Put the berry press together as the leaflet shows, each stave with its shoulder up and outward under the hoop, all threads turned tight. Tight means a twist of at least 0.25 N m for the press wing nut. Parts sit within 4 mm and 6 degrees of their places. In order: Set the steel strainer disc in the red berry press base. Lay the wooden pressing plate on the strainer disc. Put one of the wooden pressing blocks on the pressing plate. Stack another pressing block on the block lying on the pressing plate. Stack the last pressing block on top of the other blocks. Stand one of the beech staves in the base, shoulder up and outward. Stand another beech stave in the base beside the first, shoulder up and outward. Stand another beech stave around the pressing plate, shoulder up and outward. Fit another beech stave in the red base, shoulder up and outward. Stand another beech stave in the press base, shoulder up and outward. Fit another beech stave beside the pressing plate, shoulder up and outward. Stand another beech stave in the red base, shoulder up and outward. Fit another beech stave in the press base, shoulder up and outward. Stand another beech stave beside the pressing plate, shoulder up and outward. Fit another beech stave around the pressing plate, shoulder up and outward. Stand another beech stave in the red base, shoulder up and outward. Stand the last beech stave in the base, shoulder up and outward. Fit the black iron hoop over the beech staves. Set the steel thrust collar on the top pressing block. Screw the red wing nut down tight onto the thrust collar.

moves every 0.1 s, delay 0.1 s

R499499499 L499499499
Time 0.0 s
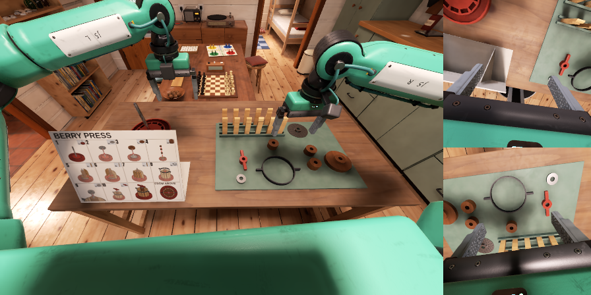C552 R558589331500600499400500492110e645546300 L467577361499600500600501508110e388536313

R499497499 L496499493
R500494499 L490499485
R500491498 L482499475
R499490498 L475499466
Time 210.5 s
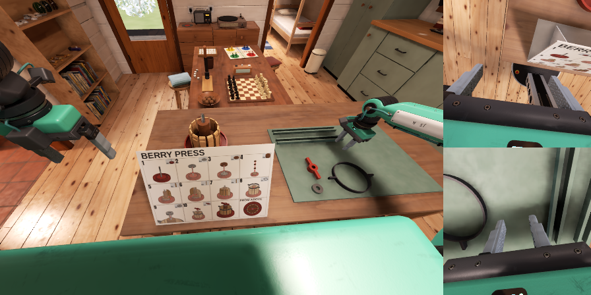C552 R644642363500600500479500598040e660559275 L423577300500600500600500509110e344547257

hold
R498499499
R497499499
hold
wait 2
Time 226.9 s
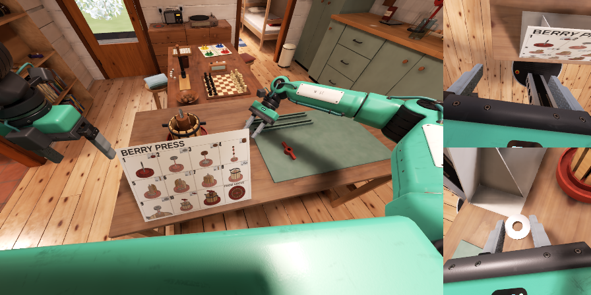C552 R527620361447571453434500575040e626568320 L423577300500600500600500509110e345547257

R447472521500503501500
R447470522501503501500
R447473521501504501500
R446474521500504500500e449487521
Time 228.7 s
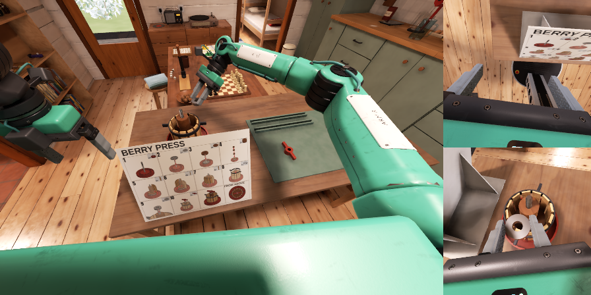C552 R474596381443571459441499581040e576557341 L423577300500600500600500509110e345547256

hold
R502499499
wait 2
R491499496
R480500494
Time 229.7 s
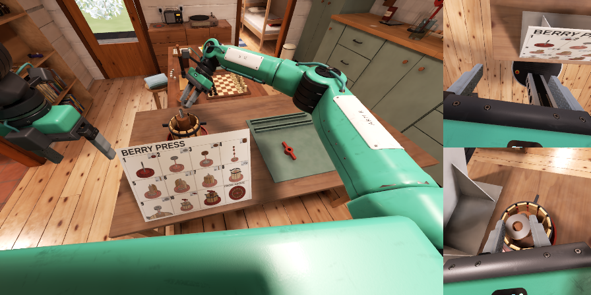C552 R460597378443571458441499580040e565558341 L423577300500600500600500509110e345547256

R487504496e484500500
R497505498
R501504498
R502505499
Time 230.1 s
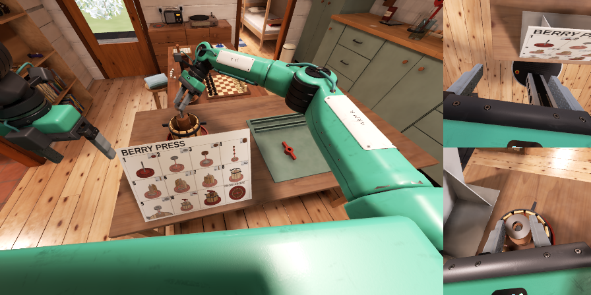C552 R457599378443571459441499581040e562558341 L424577300500600500600500509110e345547257

R501505499
R501506499
R501506498
R502508498
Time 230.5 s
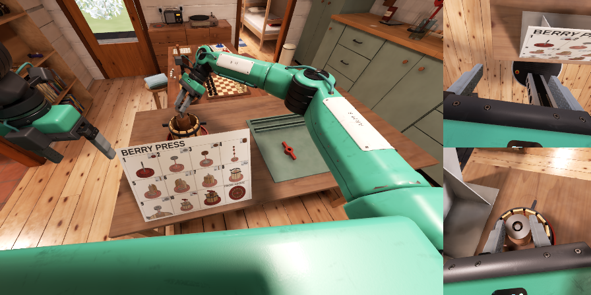C552 R457602378443571459441499581040e562559341 L423577300500600500600500509110e345547256

R502514499
R501519499499500500500
R501517499
R501512499
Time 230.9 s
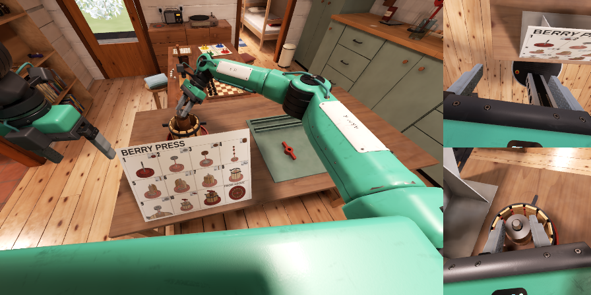C552 R457610377443570458441500581040e561564341 L423577300500600500600500509110e345547256

R502506499
hold
hold
hold
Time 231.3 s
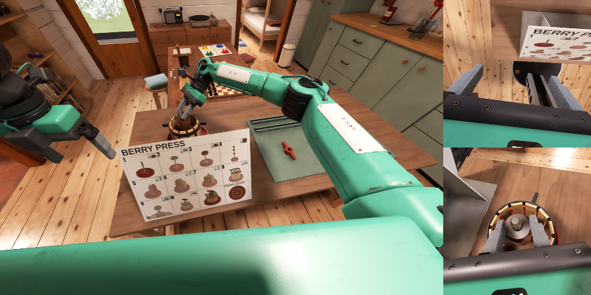C552 R457611378442570458441499581040e561565341 L423577300500600500600500509110e345547257

R501501499500500499518
hold
hold
hold
R503497499
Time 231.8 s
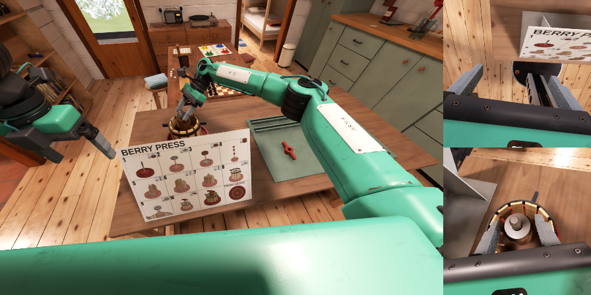C552 R457612378443570458441500581058e561565341 L423577300500600500600500509110e345547256

R508491503
R515484507
R526479509501501500500
R536478508501504499500
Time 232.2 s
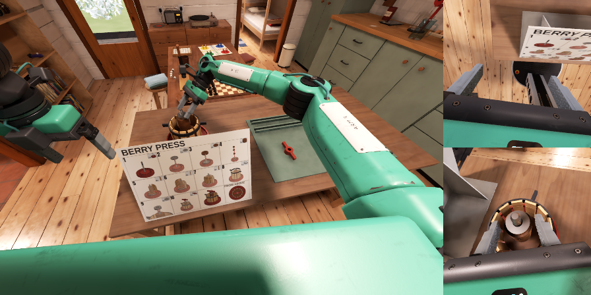C552 R460608379443571458441500581058e563563341 L423577300500600500600500509110e345547257

R550486504502511496500
R560496499503518493518e569481491
R564505495504524491500e574476484
R563508493504528489500
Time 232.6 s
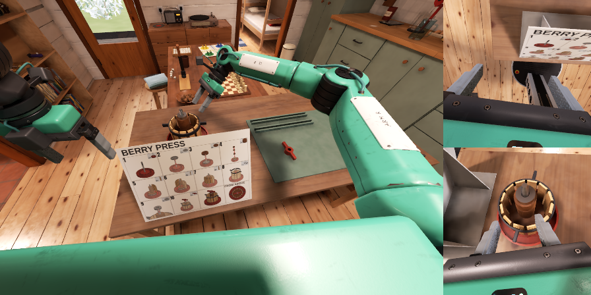C552 R482604381441576473458500591076e592554337 L423577300500600500600500509110e345547256

R561512492503530488500
R560514491502530488500
R560516491500530488500e539471475
R561517490498530488500
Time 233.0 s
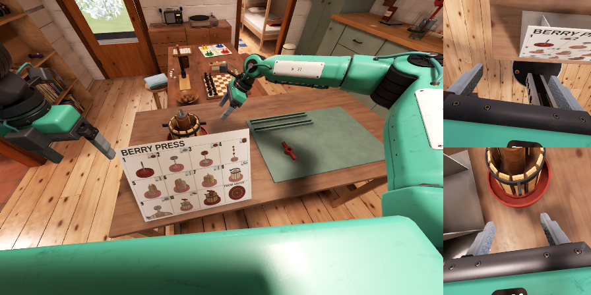C552 R508610379449586501500499600076e615542327 L423577300500600500600500509110e345547256

R560518490496530488500
R559520489495530488500
R559521490495530488500
R559521489493530488500e518498485
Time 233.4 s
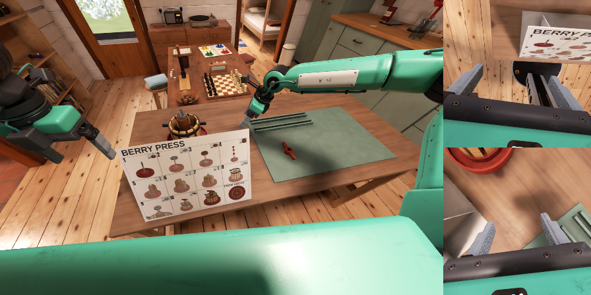C552 R533618375468594514543501590076e626535317 L423577300500600500600500509110e345547257

R559522488492531489500e520509486
R559524488491531490500e522519486
R558525488490530492500e520522487
R556524488490529493500e520523486
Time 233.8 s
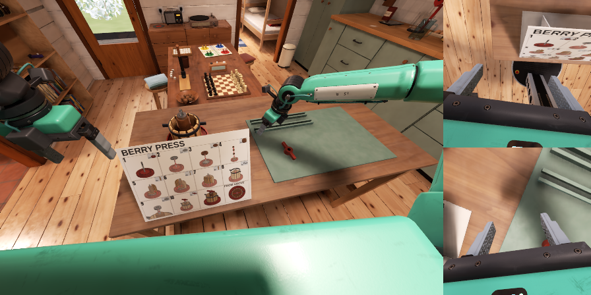C552 R558628371489599513578501562076e635541310 L423577300500600500600500509110e345547257

R551523487491525494500
R544522488492520496500
R536520489494514497500
R529517490497508498500e512517488
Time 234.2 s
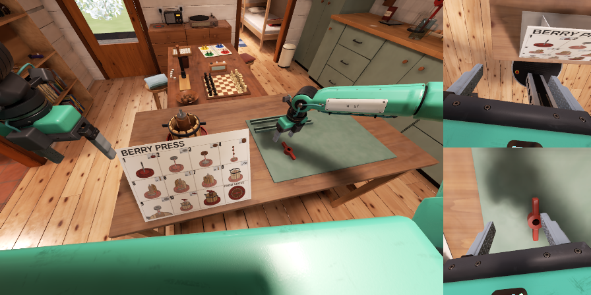C552 R578638366498600502595501532076e642547304 L423577300500600500600500509110e345547257

R520513492499504499500e510517490
R513510493
R506505496
hold
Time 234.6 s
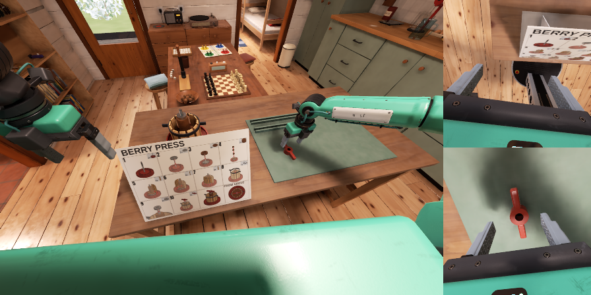C552 R585643363500600501596500527076e645552301 L423577300500600500600500509110e344547257

hold
hold
hold
R499499499
hold
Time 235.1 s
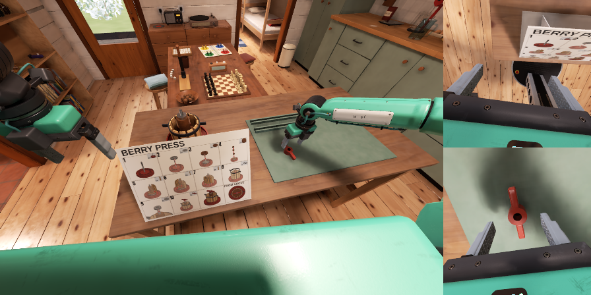C552 R585643363500600501596500527076e646552300 L423577300500600500600500509110e345547257

hold
hold
R501505498499499500490
R502512498499498500480
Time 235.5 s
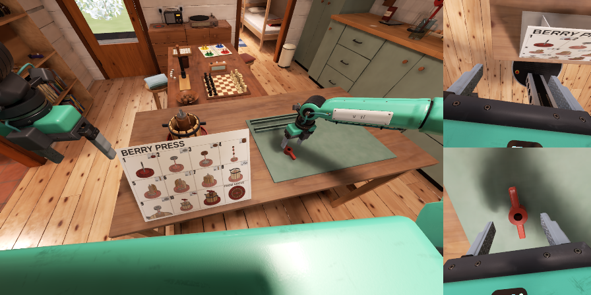C552 R585644363500600500596500528066e645552301 L423577300500600500600500509110e345547257

R502518498
R501520498
R501518499
R500515499
